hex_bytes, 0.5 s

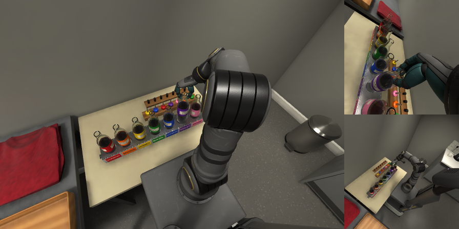R 51 493 433, 0 100 0, -99 0 17, 18, tips 12 22 104, 18 52 105, 3 53 105. Base. Camera 733, 0 83 56, 100 0 0

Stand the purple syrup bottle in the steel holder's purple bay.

80A80D88C800800800F57800800800800800800800800800800800800
